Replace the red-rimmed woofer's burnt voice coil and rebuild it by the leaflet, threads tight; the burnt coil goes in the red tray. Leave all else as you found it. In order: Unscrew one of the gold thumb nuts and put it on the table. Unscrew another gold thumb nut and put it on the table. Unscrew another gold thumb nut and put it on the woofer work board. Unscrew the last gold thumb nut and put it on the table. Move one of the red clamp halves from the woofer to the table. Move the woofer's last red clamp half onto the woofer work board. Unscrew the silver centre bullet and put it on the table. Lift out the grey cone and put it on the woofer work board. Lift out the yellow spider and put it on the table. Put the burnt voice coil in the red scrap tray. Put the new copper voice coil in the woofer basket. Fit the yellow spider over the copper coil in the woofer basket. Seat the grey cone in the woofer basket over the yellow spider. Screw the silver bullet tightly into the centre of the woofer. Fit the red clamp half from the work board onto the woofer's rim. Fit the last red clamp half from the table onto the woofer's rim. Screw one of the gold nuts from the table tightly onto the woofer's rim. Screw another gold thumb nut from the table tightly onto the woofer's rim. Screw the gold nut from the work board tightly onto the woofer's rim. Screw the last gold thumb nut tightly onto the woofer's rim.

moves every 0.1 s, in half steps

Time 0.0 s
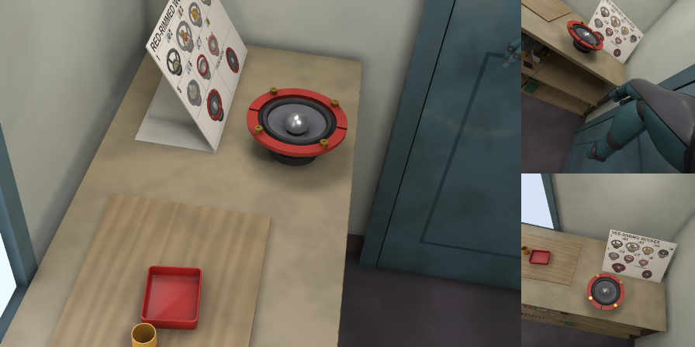C544 R667707559499600501407499538093t515490622i521603619m504605623r487605619l472601598e690663527

R498500499
hold
Ri501500500r500493502l500498501
Ri502500500m501500500r500464501l501481507
Rm502500500r501441485l504457503
Ri502500500m502500500r503438464l509439482
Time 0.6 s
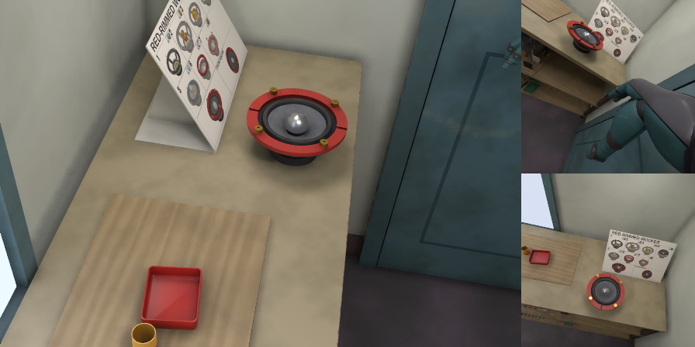C544 R667707559499600501407499538093t515490622i523603619m504605623r487585623l472592603e691663527

Rr505459461l509450468
Rr503483471
Rr501497489l503492483
R496498500r500499495l502498494
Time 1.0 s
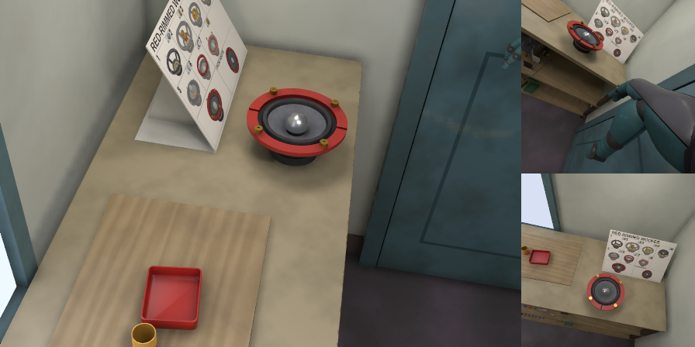C544 R667707559499600501407499538093t515490622i524603619m506605623r491532581l481533574e691663527

R477498502500514500500t500504500i500497501m500496500r500499497l501499497
R450500507500536500500t500507500i500494502m500493500r500499497
R421500511501536498500t500510500i500491503m500490500
R401500512t500511500i500492502m500489500
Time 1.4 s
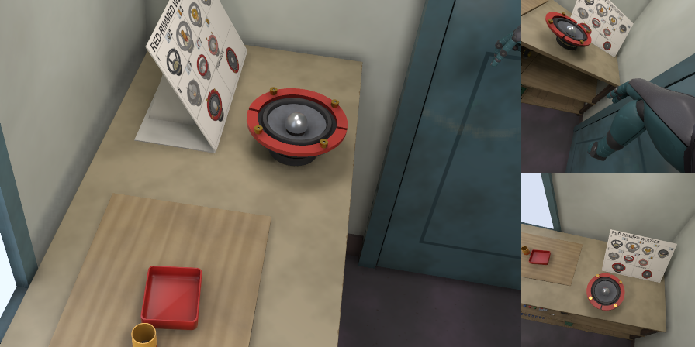C544 R660707560499600500415499552090t515495622i524599620m506600623r491532579l481532571e681663524

R388500511500498500500t500511500i500491502m500489500
R386502507500486500500t500512500i500491501m500489500
R383502503502484501500t500510500i500490501m500489500
R385500500502484501500t500508500i500489500m500488500
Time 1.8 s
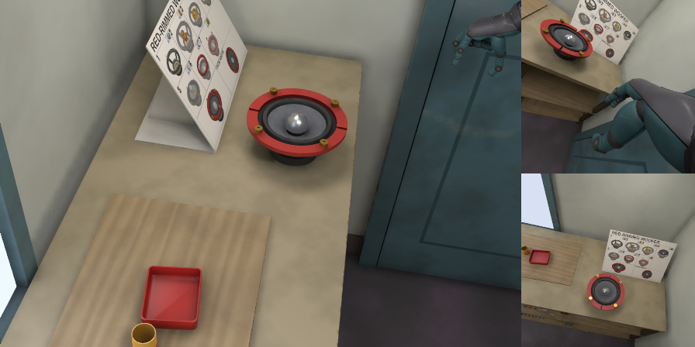C544 R633707563500600500413500549061t515510622i524586623m506585623r491532579l481532571e660663527

R385500495500484500500t500506500i500489500m500488500
R380500491500484500500t500505500i500489500m500488500
R380500486500484500500t500505500i500489500m500493500
R381500485499486502500t500506500i500495500m500495500
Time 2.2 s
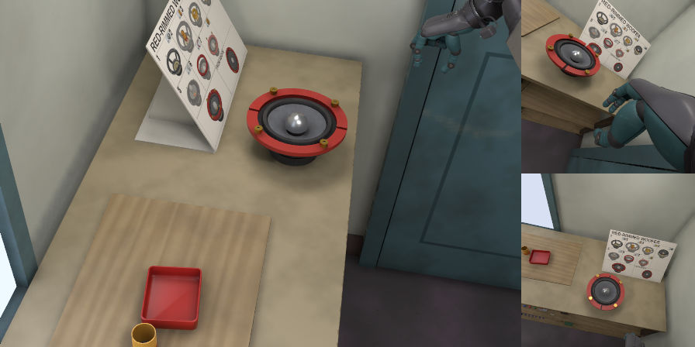C544 R607708561501600500407501538040t515517622i524573623m506571623r491532579l481532571e639663529

R380500482501492503500t500507500i500495500m500496500
R380502478502496501500t500508500i500497500
R381502471t500500499i500498500
R381502467499498502500t501513496i499491498m500492497r500499497l501500498
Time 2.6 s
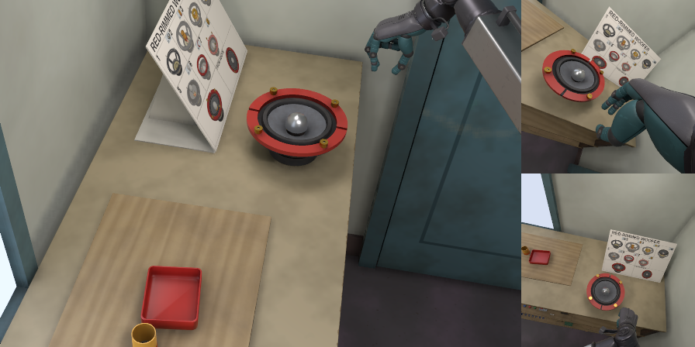C544 R585708557501600500406501534029t515524622i524568623m506568623r491532579l481532571e616663527

R382500463499498502500t500502500i500499500m501500500r500500499l501500500
R383500461t500505499i499498500m500498499l501500500
R394502462t501513496i499494499m500495498r500499497l501500498
R413502465500498500500t499499501i500502501m500503501r500500501l500500501
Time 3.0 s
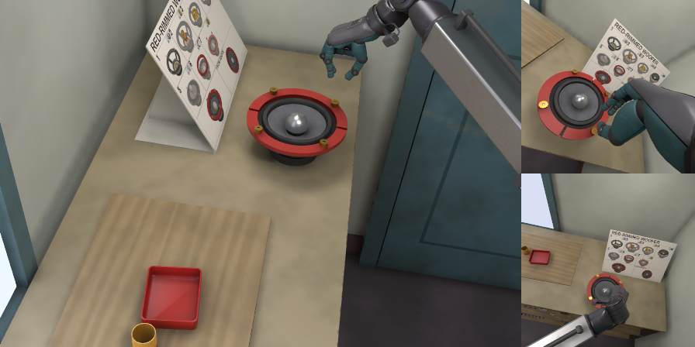C544 R557708548500600500406500533018t516531620i523564623m506564622r491531577l482532570e595663521

R443500475m500504501
R476500491i501506501r500500501
Rt500496501i500502500
R500500500
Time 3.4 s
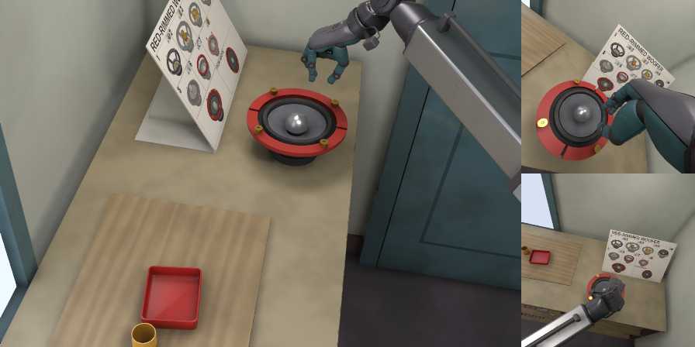C544 R549708545501600500405501532024t515528622i524567623m506568623r491531578l481532571e589663518

hold
hold
hold
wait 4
R498502499e502500501
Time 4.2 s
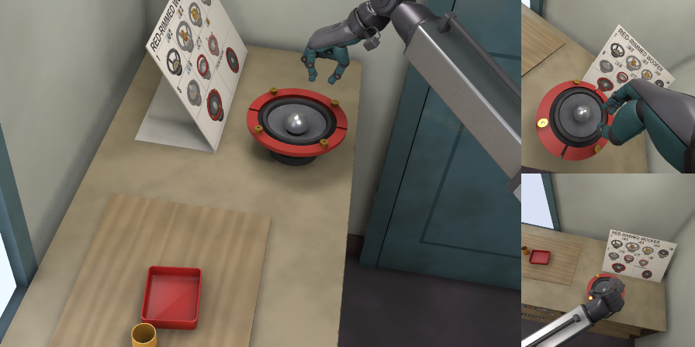C544 R549708545500600500405500532025t515528622i523567623m506568623r491531578l481532571e589663518

Re500500500
Re500498500
Re503496499
Re501496498
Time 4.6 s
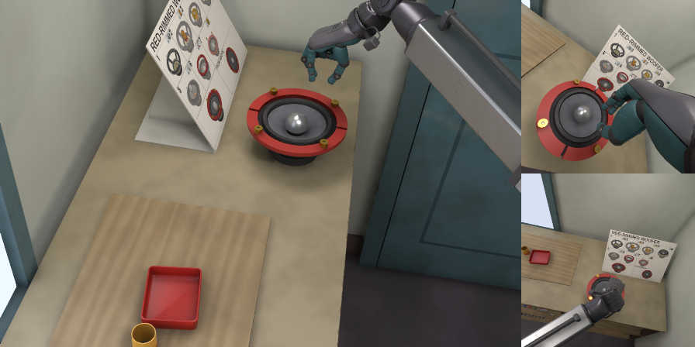C544 R549708545500600500405500532025t515528622i523567623m506568623r491531578l481532571e589663518

Re500498500
Re500496500
Re501494498
Re502498501
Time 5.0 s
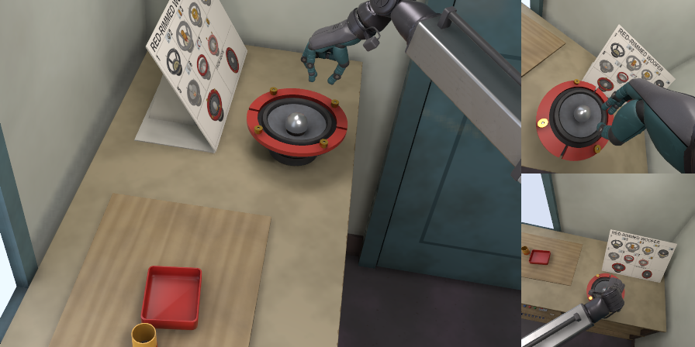C544 R549709545500600500405501532025t515528622i523567623m506568623r491531578l481532571e589662518

Re500496500
Re500494500
Re502496501
Re500496500
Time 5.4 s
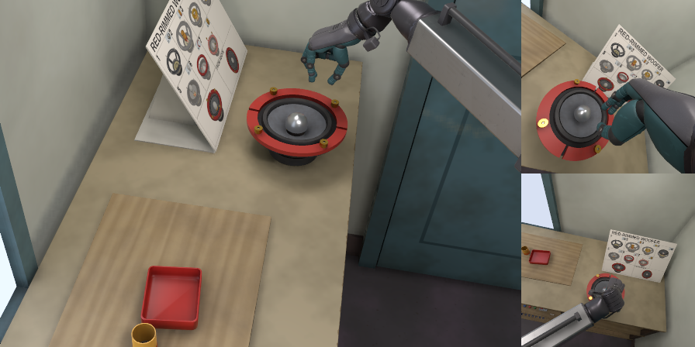C544 R549709545500600499405501532025t515528622i523567623m506568623r491531578l481532571e589661518

Re501494498
Re502496501
R500498500e501492498
Re501494498
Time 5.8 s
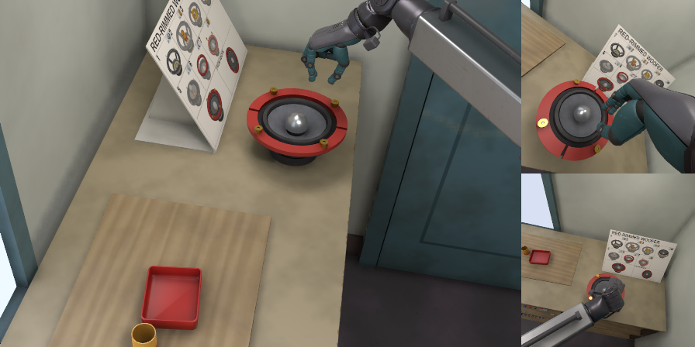C544 R549708545500600500405500532025t515528622i523567623m506568623r491531578l481532571e589659518

R498500499e501496498
hold
hold
hold
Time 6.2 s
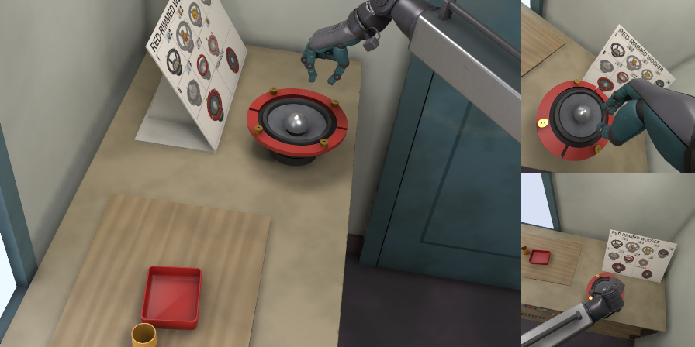C544 R549709545500600500405501532025t515528622i523567623m506568623r491531578l481532571e589659518

hold
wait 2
R500498500
R502498496 B501499500
R503500495 B503498500
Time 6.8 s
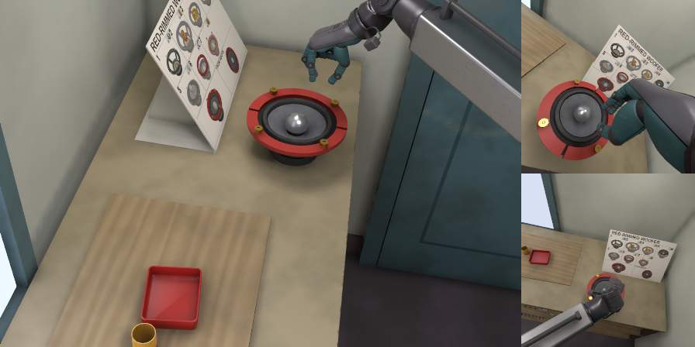C544 R550708545500600500405500532025t515528622i523567623m506568623r491531578l481532571e589659518

R503500493 B505497500
R504500491 B505497500
R508500488 B506496500
R512500484 B508495500
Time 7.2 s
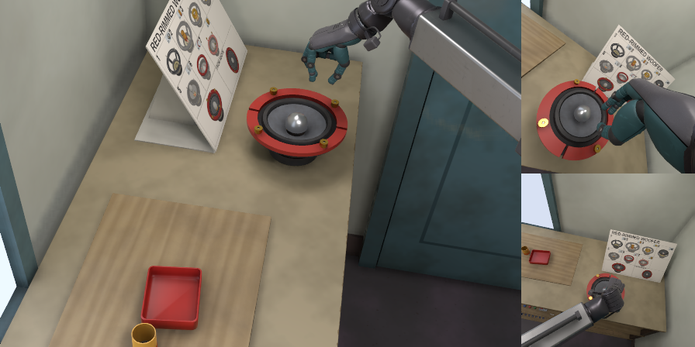C544 R550708545500600500405500532025t515528622i523567623m506568623r491531578l481532571e589659517

R512500484 B509495500
R510500483 B510494500
R512500479 B511493500
R515500478 B512493500
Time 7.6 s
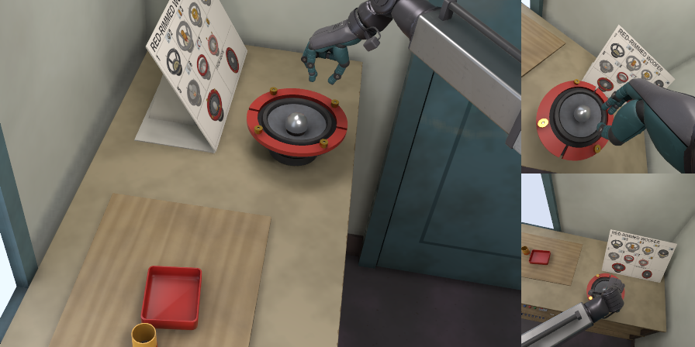C544 R549708545500600500405500532025t515528622i523567623m506568623r491531578l481532571e589659517

R518500477 B512493500
R516500477500500500500 B513492500
R517500475 B513492500
R517500475 B514491500
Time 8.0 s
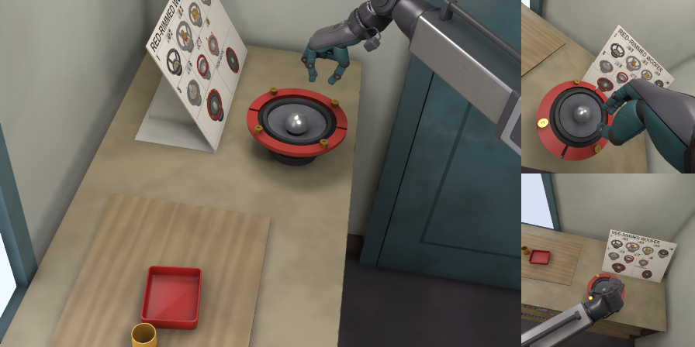C544 R549708545500600500405500532025t515528622i523567623m506568623r491531578l481532571e589659517

R519500474 B514491500
R518500476 B514491499
R519500474 B514492499
R518500473 B514492500
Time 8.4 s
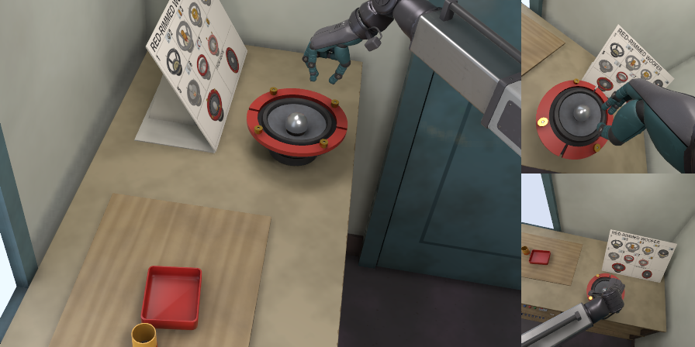C544 R550708545500600500405500532025t515528622i523567623m506568623r491531578l481532571e589659517

R517500475 B514492500
R517500475 B513492500
R516500477 B513492500
R516500477 B512492500
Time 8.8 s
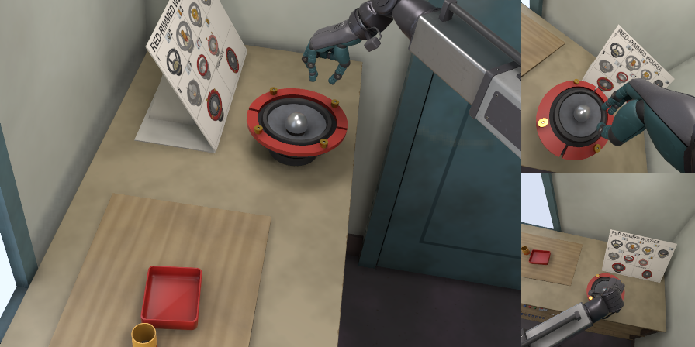C544 R550708545500600500405500532025t515528622i523567623m506568623r491531578l481532571e589659517

R514500480 B511493500
R514500480 B511493500
R511500481 B510494500
R510500485 B508495500
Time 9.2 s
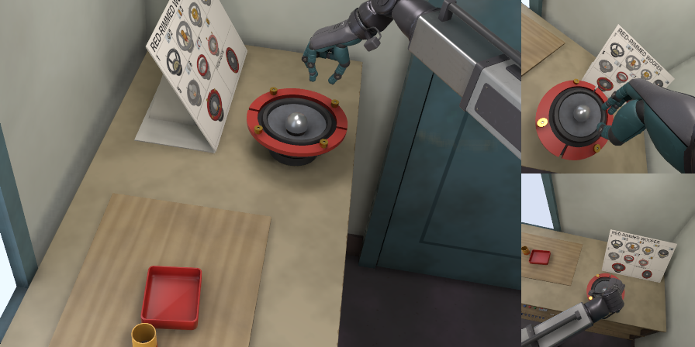C544 R550708545500600500405500532025t515528622i523567623m506568623r491531578l481532571e589659517

R509500486 B507496500
R508498488 B507496500
R504500491 B505497500
R503500493 B504498500
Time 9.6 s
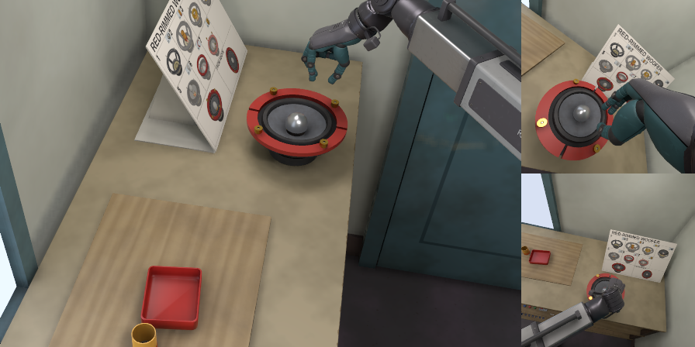C544 R549708545500600500405500532025t515528622i523567623m506568623r491531578l481532571e589659517

B502498500
R501500498
hold
hold
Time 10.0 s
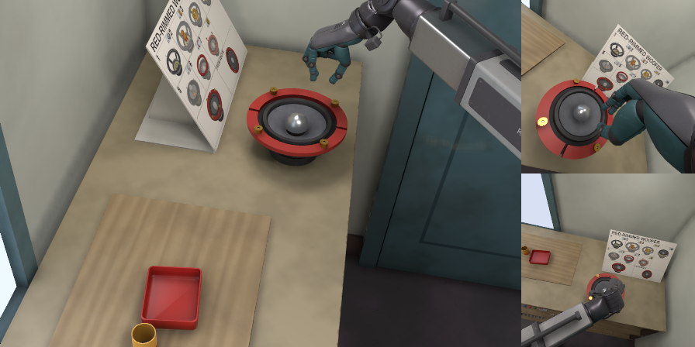C544 R550708545500600500405500532025t515528622i523567623m506568623r491531578l481532571e589659517

hold
hold
R501506503500524500500
R505510507500552500500
R506514510501570498500
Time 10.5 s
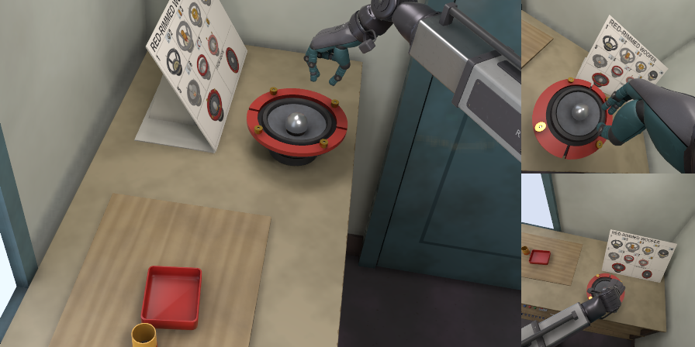C544 R551709546500600499413500549025t515528622i523567623m506568623r491531578l481532571e589660514

R507516512503582499500
R507516512503586499500
R510516511503588499500
R509516513503588499500
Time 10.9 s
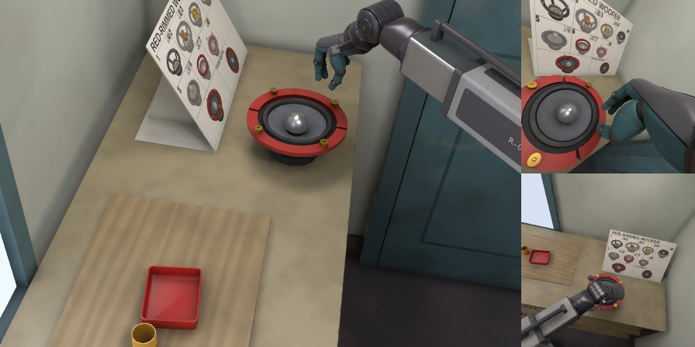C544 R553713548500600499459501591025t515528622i523567623m506568623r491531578l481532571e582663504

R507516512504586497500
R507516512504586497500
R509516513504586497500
R509516513501588498500
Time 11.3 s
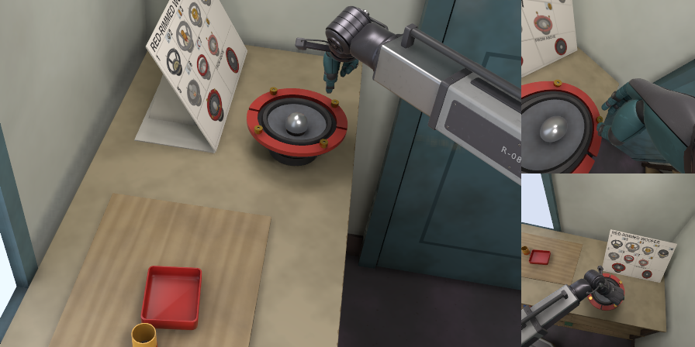C544 R555716551500600500522500598025t515528622i523567623m506568623r491531578l481532571e569666503

R507516512501586498500
R509516513501588498500
R510516511501586498500
R510516511499586497500
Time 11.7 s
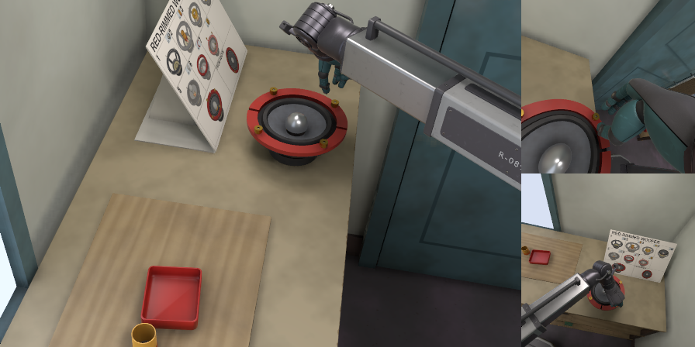C544 R557720553499600500576501565025t515528622i523567623m506568623r491531578l481532571e556669513

R509516513499588497500
R507518512499586497500
R508520511499578497500
R509526509499558497500
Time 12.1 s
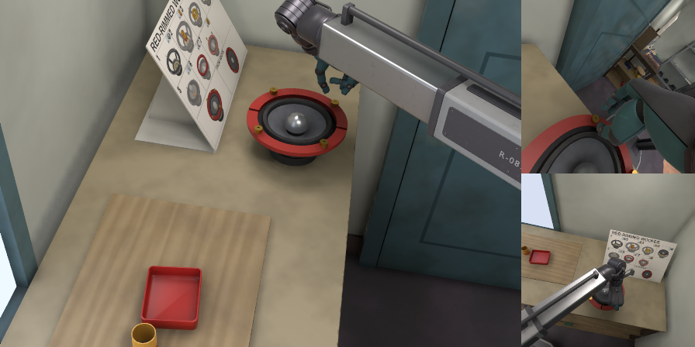C544 R559723555500600500599500514025t515528622i523567623m506568623r491531578l481532571e548673530

R505528507499536497500
R503518504500518500500
R501506503500506500500
R500502500
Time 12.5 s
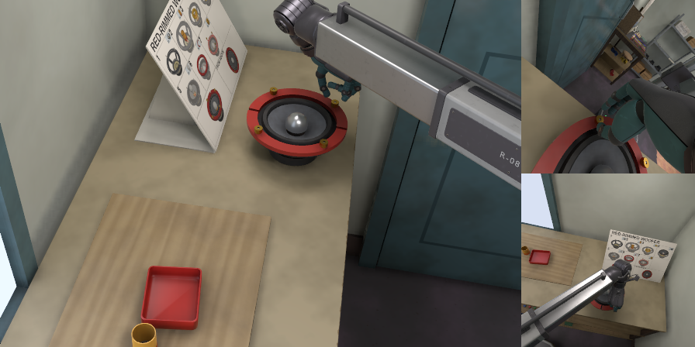C544 R560728556500600500600500491025t515528622i523567623m506568623r491531578l481532571e547676535

hold
hold
hold
R498510499500504500500t500501500i500499500m500499500
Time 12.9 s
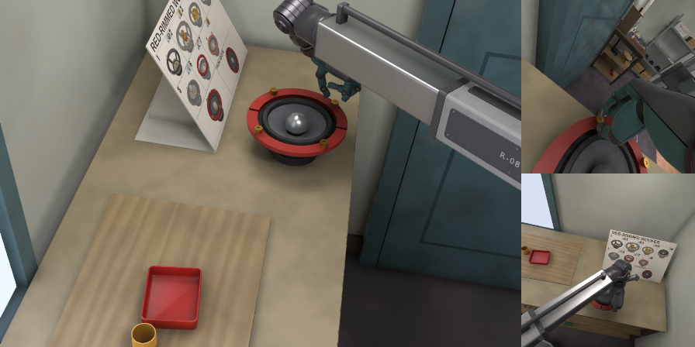C544 R560728556501600500600499490025t515528622i523567623m506568623r491531578l481532571e547676535

R497520501500508500500
R499522502500508500500
R500520500499506502500
R498512499
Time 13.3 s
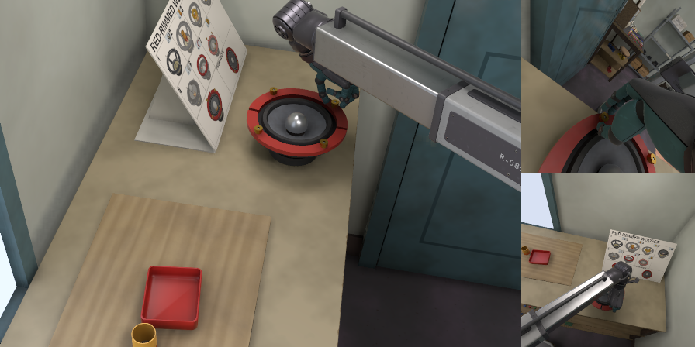C544 R560733556500600500599500485023t515529622i523566623m506567623r491531578l481532571e547680537

R498504499500500500500
hold
Rt500503500i500495499m500497500
Rt500505500i500493499m500496500
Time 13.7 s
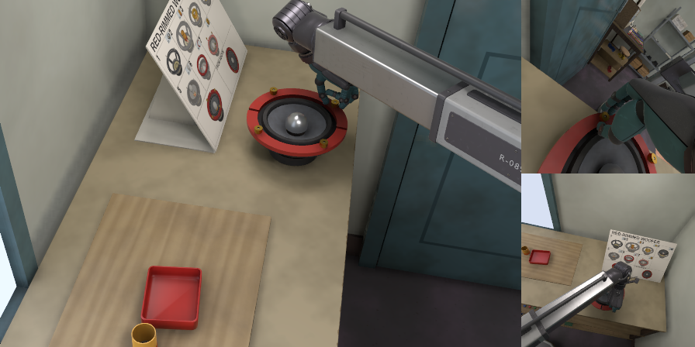C544 R560733556500600500599500485022t515529622i523566623m506566623r491531578l481532571e547681537

Rm500496500
Rt500504500m500496500
Rt500500499i500501500m501500500
Rt500506498i500498500m500498499r500500498l501500499
Rt501509496i499497499m500497498r500499496l502499496
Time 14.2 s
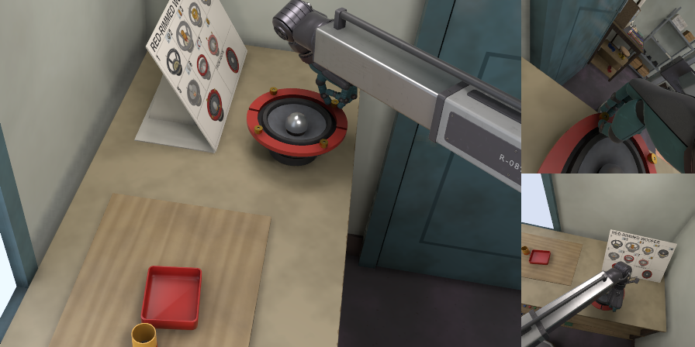C544 R560733556500600500599500485013t515534621i524562623m507562622r491531578l482532570e547681537

Rt501509497
R500500500500476500500t501509497i499495499m500496499r500499496l502499496
R500500500500432500500t501511497i499494499m500495499r500499496l502500496
R500498500500400500500t501512496i499492498m499494498r500499496l501500496
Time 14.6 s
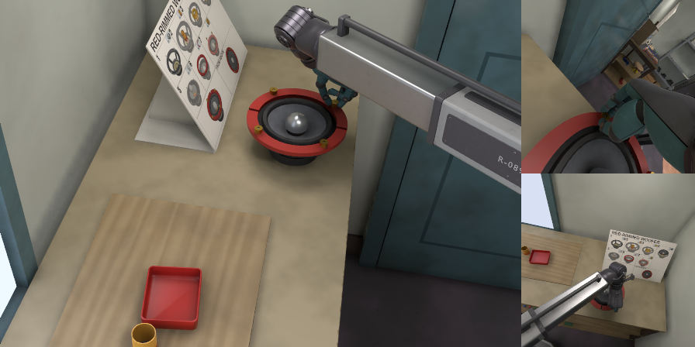C544 R560733556500600499600500509010t516536621i523561623m506561622r492530574l483531565e548681530

R500498500500392500500t501514494i499492498m499493497r500499496l501499496
R500500500500414500500t500516493i499492498r500499496l501499496
R500500500502460501500t501519492i499491498m500493497r500499496
R500498500502490501500t500518492r500499496
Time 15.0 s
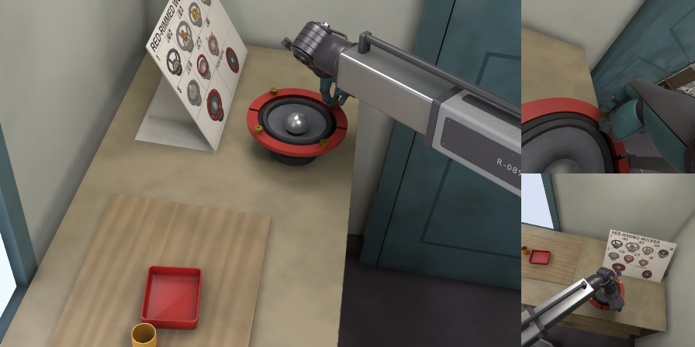C544 R560733556500600499578500563008t517537621i524560622m505559622r492529569l484530560e557680516

Rt500519492i498489497m500491497r500499496l500501498
Rr500500496
hold
R500500500500492500500
R500500500500454500500t499517493i499492498m501494497r500500497l500501499
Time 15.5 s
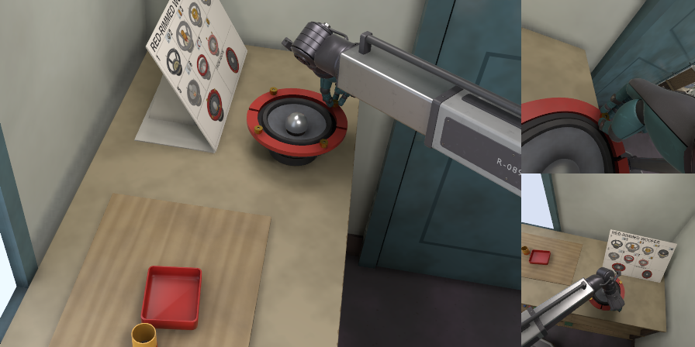C544 R560733556500600500576500565007t517536621i523559622m505558622r492528566l483531557e557680516

R500500500500412500500t498516494i499493498
R500500500500392500500t498515494i499494498m501495497
R500502500497390501500t498514495i499495499m500495498r500501498
R500502500499388502500t499513495m500495498
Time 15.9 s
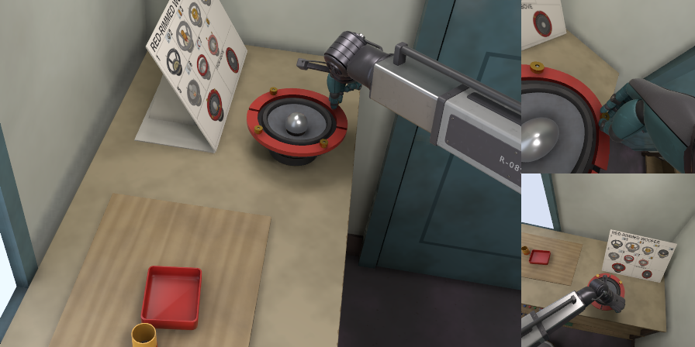C544 R560733556501600499514501599008t515536621i524559622m507560622r492528564l483531556e575680508

R500502500499388502500t499512496i499496499
R500502500499390502500
R500502500498394504500
R500502500498394504500
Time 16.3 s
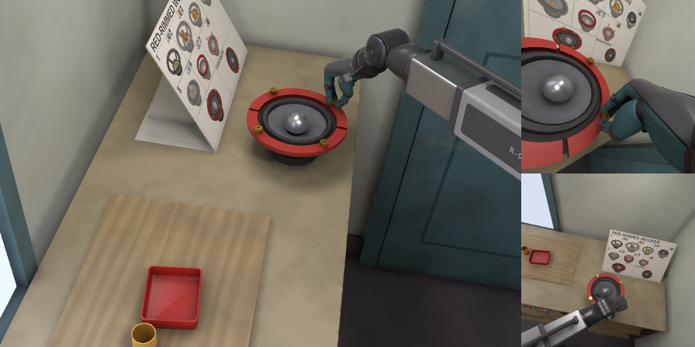C544 R561733556502600500445501583008t515536621i524559622m507560622r492529564l483531556e592679514

R499502502498390504500
R499502502496388503500
R497502501496388503500
R496502503496388503500t501511496
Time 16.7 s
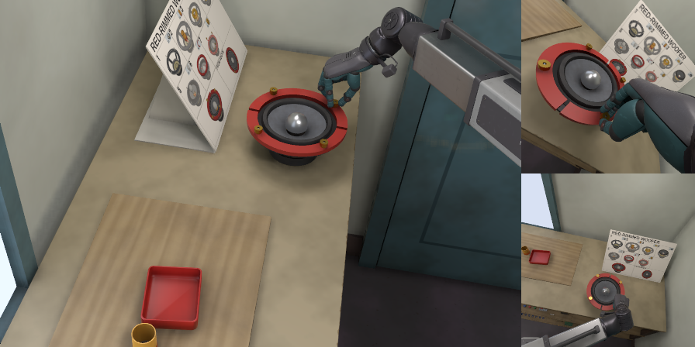C544 R561733556501600501400501506009t514536621i524559622m507560622r492529564l483531556e598680534

R496502503496390500500
R496502503496388500500
R497502501496386500500m499495498
R497500501496390500500t500511496
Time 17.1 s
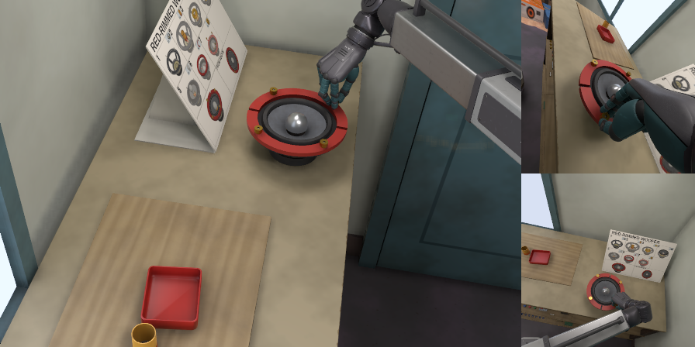C544 R561733556500600501422501438009t515536622i524559622m507560622r492529564l483531556e588680554

R496500500496394498500t500509497i499497500m500496499
R496500500496430498500t500503499i500499500m501498500
R496500500496474498500t500499500i500501500m501500500r500499500
Rm500501500r500499500
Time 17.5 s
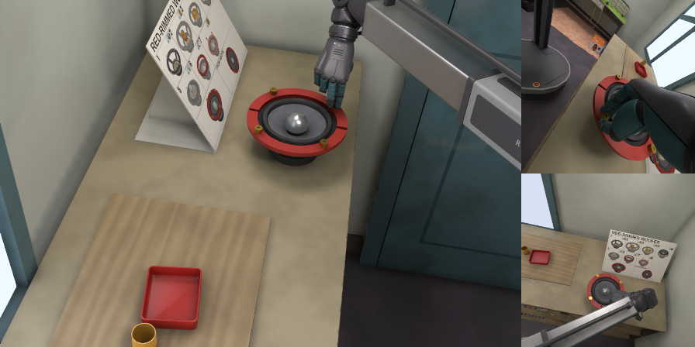C544 R561733557499600500472500404010t516535622i524560622m507560623r492529564l483531556e575680561

Rt499499500i500501500r500500499
Ri500501500m500502500r500501500
Rt500498500i500503501m500504500
Rt500494500i500507501m500507500r500500503l500500502
Ri499506500m500505500r499501506l500500508
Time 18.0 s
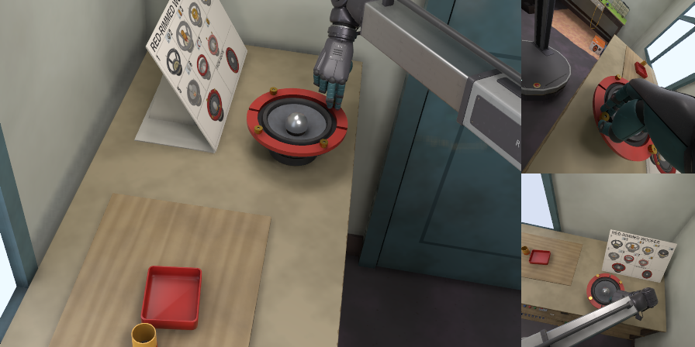C544 R561733557500600499472499404015t515533622i524562623m506563623r493529564l483531556e575681562

Rt500496500i500503500m500502500l500500510
Rt500499500r499500504l499501510
Rr500500505
Rr500500505
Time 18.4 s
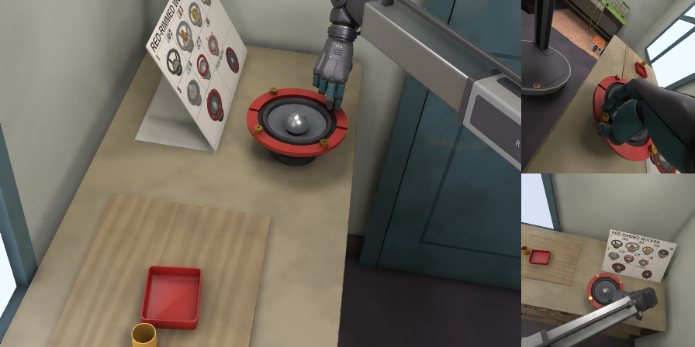C544 R560733556500600499472499404023t515528622i524567623m506567623r492530573l482532566e575681562

Rr500501503
Rr499501503l501501502
R500500500500504500500
R500500500501540498500r500501502
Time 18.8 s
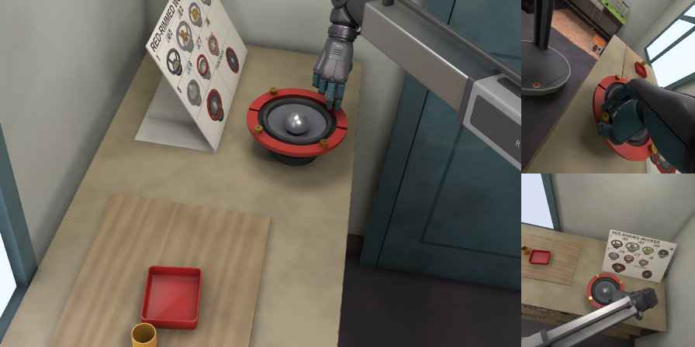C544 R561733557500600499471499404023t515528622i524567623m506567623r491531577l482533569e575681562

R499502497503584499500r500501501l500500501
R500502496502606501500
R501500498502610501500l500500501
R499500497502614501500
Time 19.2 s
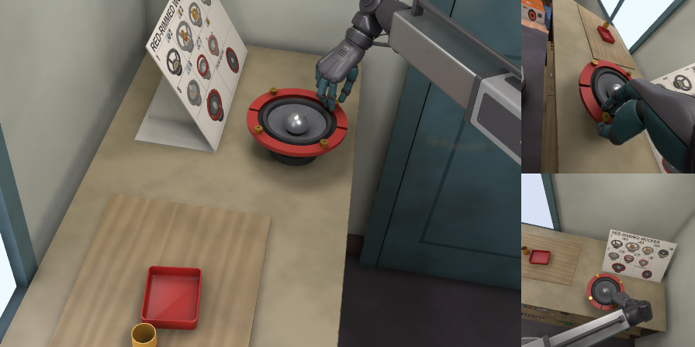C544 R561733556501600500416501446023t515528622i524567623m506567623r491532578l482533570e590680551

R499500497502612501500
R499500497502610501500
R499500497504612502500
R499500497504612500500
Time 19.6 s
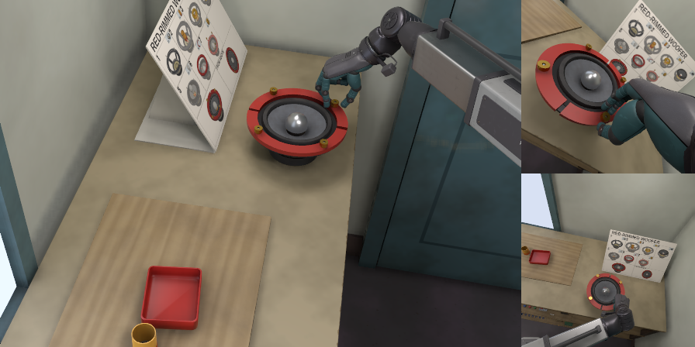C544 R561733556501600499401501516023t515528622i524567623m506567623r491532578l482533570e598680530

R498500499503612499500
R496500500503610499500
R496498500505606498500
R496498500505606498500
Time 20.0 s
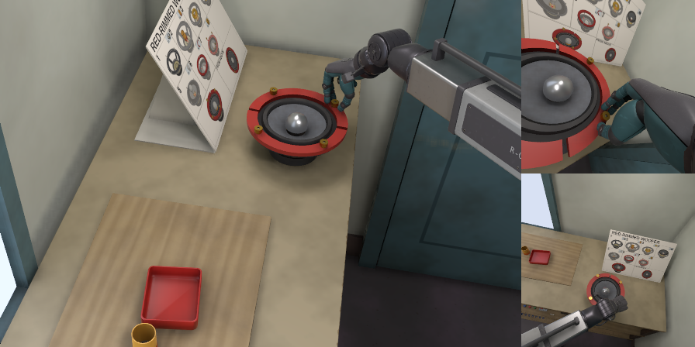C544 R561733556500600498453502588023t515528622i524567623m506567623r491532578l482533570e589680512

R496498500504612497500
R496498500504612497500
R496498503504612497500
R496498503504612497500
